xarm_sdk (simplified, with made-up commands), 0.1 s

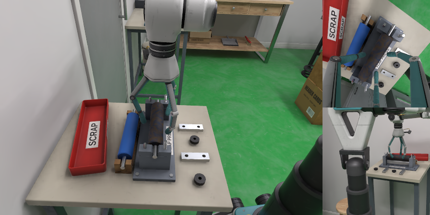R 497 -141 86, 0 0 -100, -99 16 0, 75, tips 0 -44 199, 39 22 199, -38 22 200. Camera 569 295 468, -14 -79 -60, -99 14 3
arm.set_servo_cartesian([497.1, -140.6, 85.9, 179.9, 0.1, -99.4])
arm.set_gripper_position(367)
arm.move_thumb(0.0, -44.2, 199.4)
arm.move_index(38.5, 22.1, 199.3)
arm.move_middle(-38.0, 22.0, 199.8)

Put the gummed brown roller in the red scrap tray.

arm.set_servo_cartesian([500.1, -140.9, 75.1, 180.2, 0.1, -99.4])
arm.set_gripper_position(369)
arm.move_thumb(0.0, -44.9, 199.5)
arm.move_index(38.6, 22.0, 199.5)
arm.move_middle(-38.3, 22.1, 199.8)
